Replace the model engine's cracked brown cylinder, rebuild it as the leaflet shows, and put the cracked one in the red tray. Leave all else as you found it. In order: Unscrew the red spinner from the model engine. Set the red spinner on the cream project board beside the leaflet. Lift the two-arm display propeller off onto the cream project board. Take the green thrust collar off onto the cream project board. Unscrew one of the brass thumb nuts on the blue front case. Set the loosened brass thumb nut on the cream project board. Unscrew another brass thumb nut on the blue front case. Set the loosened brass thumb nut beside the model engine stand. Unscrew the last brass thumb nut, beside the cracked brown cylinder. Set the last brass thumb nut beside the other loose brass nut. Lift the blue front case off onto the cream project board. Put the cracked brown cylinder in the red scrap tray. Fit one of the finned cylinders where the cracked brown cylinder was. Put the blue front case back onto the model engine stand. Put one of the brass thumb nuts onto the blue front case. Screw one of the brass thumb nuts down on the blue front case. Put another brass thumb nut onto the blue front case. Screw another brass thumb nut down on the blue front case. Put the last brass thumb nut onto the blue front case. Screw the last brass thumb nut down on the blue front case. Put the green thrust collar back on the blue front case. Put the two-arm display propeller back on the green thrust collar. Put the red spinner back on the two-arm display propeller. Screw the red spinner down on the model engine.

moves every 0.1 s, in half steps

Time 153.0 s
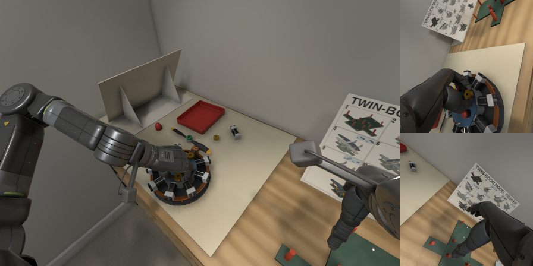C543 R553581284500600500567500575096t515488623i521606624m504606625r487607622l472604602e553572199 L471616328493597523403499474017t515470624i524438625m506437625r490460560l479460554e380560349

L504498501501396498500t501492498m500505498e602446484
L503496502501410498500t501497499i500501499m500502499r500499500
L502496501501432498500t501500500i500499500m500499500r500500501l500500501
L498498499500476500500t500501500i500498500m500498500
L497498498500520500500t501501500i500497500m500497500
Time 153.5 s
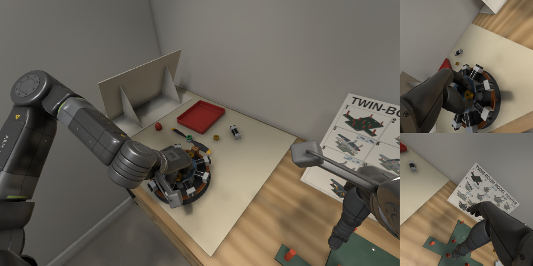C543 R553581284500600500566500575096t515488623i521606624m504606625r487607622l472604602e553572199 L472615328483597517430500429021t514472624i524437625m506435625r490460560l478460555e398551346

L494500498500564500500t500502500i500497500m500497500
L491500498499590502500t500502500i500496500m500497500e405542520
L491498498499600502500t500502500e399546515
L494496498496598502500t500501500i500497500m500498500r500500502l501500501e411544509
L496498499496596505500m500499500r500500503l500500502
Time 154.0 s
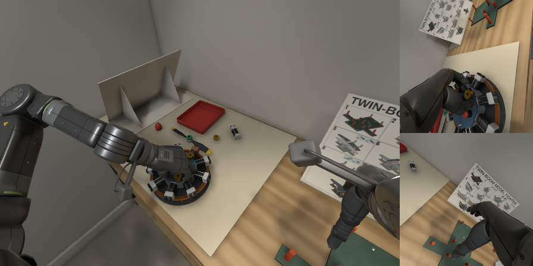C543 R552581284500600500566500575096t515488623i521606624m504606625r487607622l472604602e553572199 L471615328497597524400497498028t515474624i524432625m506432625r490460562l479460555e379560349

L497498500498592506500t500499500i500501500m500502500r500500505l501501505
L497498500498590506500t500495500i500504500m500505500
L497498500499590507500m500505500
L497498500501580506500t500495500i500504500m500505500
L498498499502566504500t500496500i500504500m500506500e519512508
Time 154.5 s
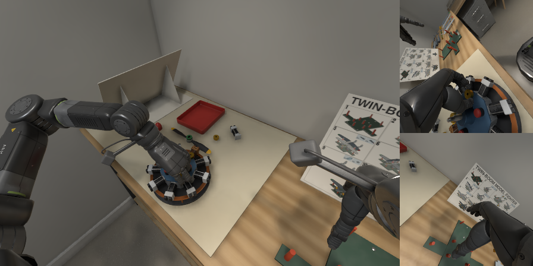C543 R553581284500600500567500575096t515488623i521606624m504606625r487607622l472604602e553572199 L471615328508597521425492566019t515471625i524436625m506437626r490460566l479461560e375569351

L497498498502542501500t500499500i499501500m500501500
Lt500493498i499502499m500502498r500500499l500500499
L498498499500504500500t501487496i499504498m500504497r500500497l500500497
Lt501485495i499506498m500506497
Lr500500497l501500497
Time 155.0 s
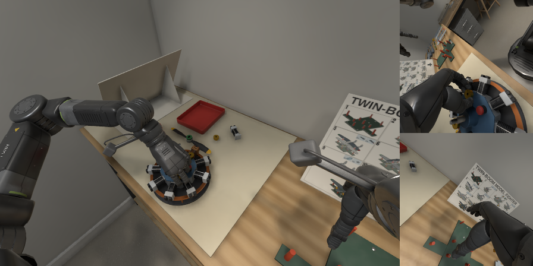C543 R552581284500600500566500575096t515488623i521606624m504606625r487607622l472604602e553572199 L471615328510597520435491575017t515469624i524436625m506438625r490460563l479461557e377570352

L500496497500494500500i499507498m500507497r500500497l501499497
L500496497500476497500r500500497
L500496497500454497500r500500497l500500498
L500496497499432494500t501486496m499506498r500500497l500500498
L502496497498416493500
